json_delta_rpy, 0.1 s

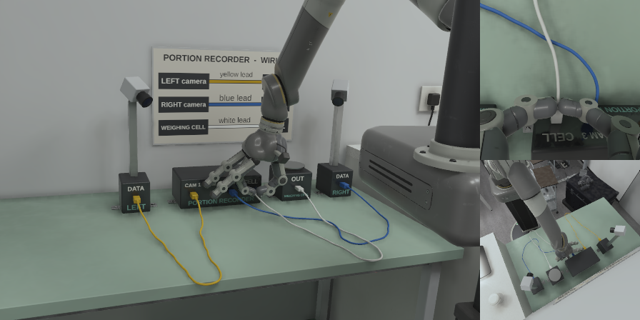R 622 224 840, 9 16 -98, -22 97 14, 0, tips 0 -16 157, 30 122 159, 0 8 160, -30 123 158. Camera -496 476 1225, 95 -18 -25, -17 -98 4

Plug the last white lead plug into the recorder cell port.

{"arm": {"position": {"x": -0.5, "y": -0.1, "z": 0.2}}}
